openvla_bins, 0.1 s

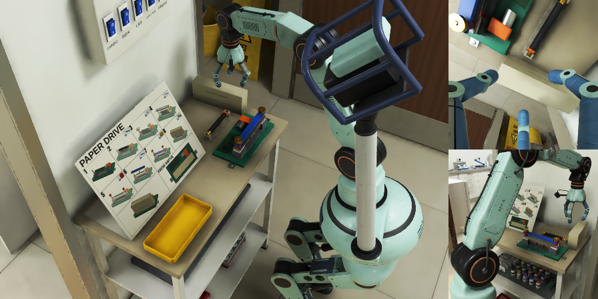R 22 -251 1780, 1 69 72, -88 -34 34, 78, tips 0 -47 146, 41 24 146, -41 24 147. Base. Camera 1272, 0 -69 -72

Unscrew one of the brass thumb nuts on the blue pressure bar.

133 130 124 128 155 156 142 128 128 128 129 128 128 128 128 128 128 128 128
